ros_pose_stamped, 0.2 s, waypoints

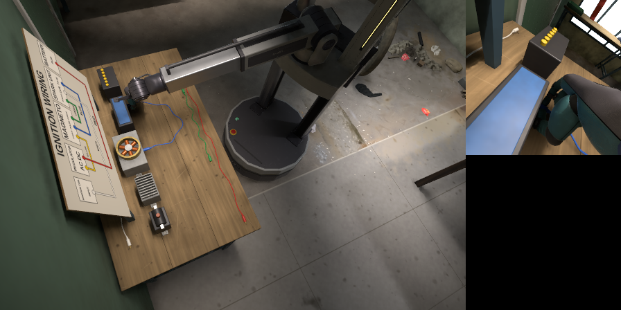R 725 -431 852, 19 6 -98, -43 -89 -14, 0, tips 18 36 105, 19 59 104, 7 33 70, -8 28 64, -18 30 56. Base. Camera 1075 289 2019, -39 -18 -91, -66 74 14
pose: {position: {x: 0.7254, y: -0.4307, z: 0.8520}, orientation: {x: -0.969, y: 0.224, z: -0.086, w: 0.051}}
gripper: {position: 0.0000}
thumb: {thumb_x: 0.0184, thumb_y: 0.0361, thumb_z: 0.1048}
index: {index_x: 0.0193, index_y: 0.0590, index_z: 0.1045}
middle: {middle_x: 0.0069, middle_y: 0.0328, middle_z: 0.0701}
ring: {ring_x: -0.0081, ring_y: 0.0284, ring_z: 0.0642}
little: {little_x: -0.0176, little_y: 0.0303, little_z: 0.0561}
base: {forward: 0.0000, left: 0.0000, turn_left: 0.000}

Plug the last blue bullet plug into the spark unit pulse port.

pose: {position: {x: 0.7256, y: -0.4307, z: 0.8514}, orientation: {x: -0.969, y: 0.224, z: -0.086, w: 0.051}}
gripper: {position: 0.0017}
thumb: {thumb_x: 0.0184, thumb_y: 0.0301, thumb_z: 0.1058}
index: {index_x: 0.0183, index_y: 0.0640, index_z: 0.1055}
middle: {middle_x: 0.0069, middle_y: 0.0328, middle_z: 0.0751}
ring: {ring_x: -0.0081, ring_y: 0.0284, ring_z: 0.0672}
little: {little_x: -0.0177, little_y: 0.0303, little_z: 0.0582}
base: {forward: 0.0001, left: 0.0000, turn_left: 0.000}
